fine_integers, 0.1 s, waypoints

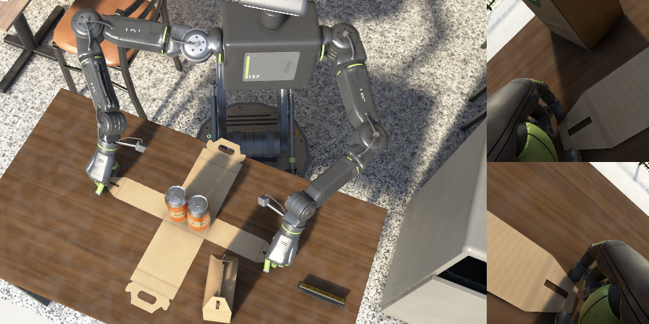R 363 -508 -4, 0 0 -100, 88 -48 0, 23, tips 16 20 107, 17 72 108, 6 44 67, -9 40 59, -21 39 54. L 627 -20 -4, 0 0 -100, -88 48 0, 22, tips 17 -21 106, 17 -72 107, 6 -43 67, -9 -40 60, -21 -39 54. Base. Camera 1039 -216 1511, -43 8 -90, 7 100 5
36344,-50755,-391,-27048,-15970,-75,2259,1595,2049,10676,1664,7244,10753,620,4373,6664,-944,4002,5920,-2096,3934,5366,62740,-2001,-430,16041,-26986,51,2221,1652,-2077,10647,1686,-7250,10718,615,-4347,6747,-948,-3980,5966,-2062,-3923,5409,0,0,0

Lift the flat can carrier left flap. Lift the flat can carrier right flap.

36282,-50701,342,-26973,-16051,-74,772,1695,2537,10556,1758,6655,10636,619,4371,6463,-948,4107,5698,-2093,4032,5234,62654,-2037,226,16141,-26876,-23,736,1735,-2529,10523,1768,-6725,10593,614,-4344,6622,-956,-3988,5812,-2059,-3921,5305,4,51,0
